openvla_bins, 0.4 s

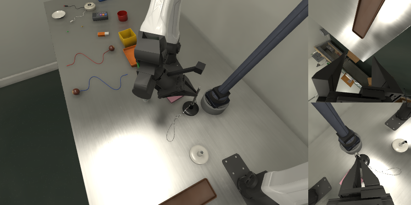R 139 -32 532, 68 48 56, -19 85 -49, 7. L 70 332 340, -61 28 75, 50 86 8, 75. Camera 563, -1 -49 -87

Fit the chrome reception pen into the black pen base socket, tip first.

127 131 131 129 126 129 101 128 128 128 128 128 128 255
